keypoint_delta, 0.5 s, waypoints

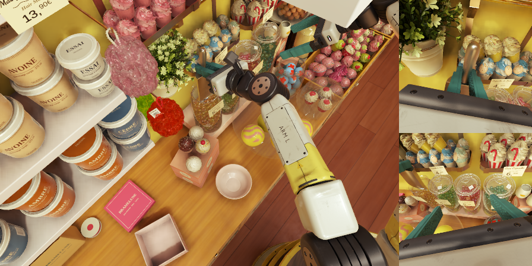R 230 576 609, -68 67 31, 41 0 91, 110. L -44 576 526, -61 39 69, 77 9 63, 16. Camera 934, -8 88 46, 100 9 0

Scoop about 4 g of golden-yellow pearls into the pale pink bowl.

R501500500 L501476501489503489514506509
